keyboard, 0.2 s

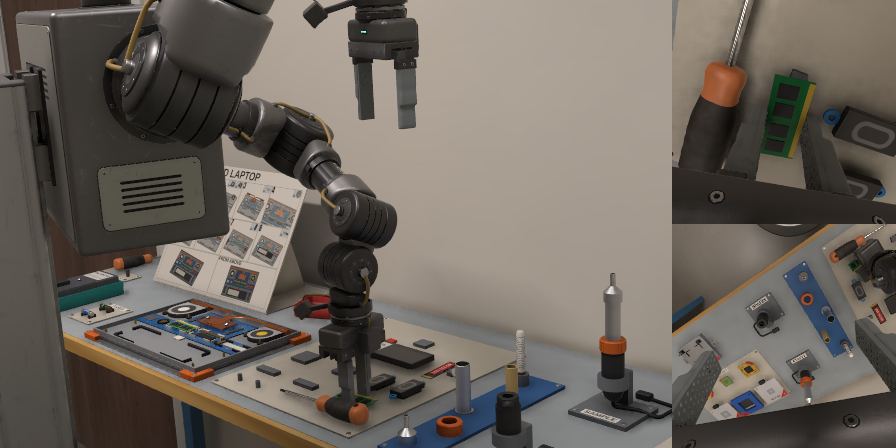R 53 165 1310, 0 100 0, -39 0 92, 110. L -8 633 1526, 0 100 0, 64 0 77, 29. Base. Camera 1457, -1 23 97, 100 6 0

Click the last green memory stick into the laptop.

L> r9 x29
